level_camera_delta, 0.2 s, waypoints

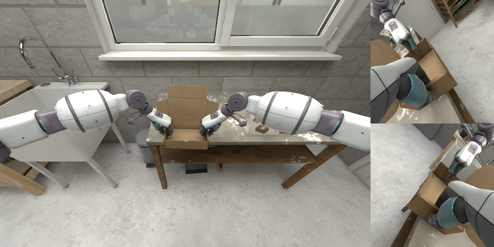R 135 542 496, 5 99 15, -100 5 1, 0, tips 22 60 152, 23 83 153, 9 56 78. L -121 539 501, -5 99 14, -100 -5 3, 0, tips 22 -61 151, 24 -84 153, 9 -55 79. Base. Head 0 43. Camera 1361, 0 68 73, 100 0 0

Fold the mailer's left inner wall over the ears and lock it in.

R501512501499500499501t503530485i503480493m500499502 L502524500499500501500t504475487i502517496m500501501 B500500500
